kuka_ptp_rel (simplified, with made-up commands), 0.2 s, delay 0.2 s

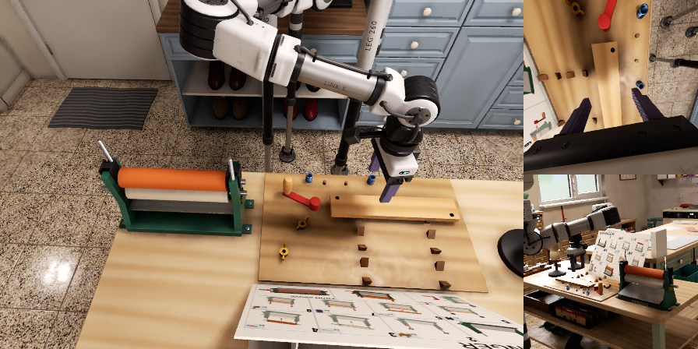R joints 17 101 -99 120 95 -76 164, 556 279 120, 0 0 -100, -89 -45 0, 72. Torso joints 662. Base. Camera 1031 214 707, -55 -25 -80, -38 92 -2

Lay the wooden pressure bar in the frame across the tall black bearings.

PTP_REL {A1 -2.68, A2 1.19, A3 -2.39, A4 -1.05, A5 0.21, A6 2.40, A7 2.10}
